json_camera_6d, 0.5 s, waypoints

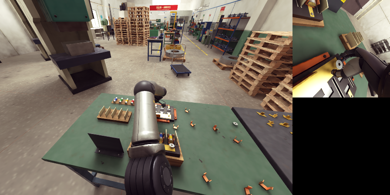R 13 114 772, 0 79 62, -99 9 -11, 35, tips 13 16 105, 20 63 105, 5 63 105, -8 33 55. Base. Head -80 38. Camera 1456, 0 -79 -62
{"arm": {"position": [0.013, 0.114, 0.772], "rotation": [0.140, 0.612, -0.778, -0.990, 0.085, -0.111], "gripper": 0.035, "thumb": [0.013, 0.016, 0.105], "index": [0.020, 0.063, 0.105], "middle": [0.005, 0.063, 0.105], "ring": [-0.008, 0.033, 0.055]}, "base": [0.000, 0.000, 0.000], "head": [-1.396, 0.662]}

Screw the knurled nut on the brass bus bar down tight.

{"arm": {"position": [0.014, 0.114, 0.772], "rotation": [0.136, 0.613, -0.779, -0.991, 0.082, -0.109], "gripper": 0.022, "thumb": [0.013, 0.023, 0.105], "index": [0.020, 0.057, 0.105], "middle": [0.005, 0.056, 0.105], "ring": [-0.008, 0.034, 0.054]}, "base": [0.000, 0.000, 0.000], "head": [-1.396, 0.662]}
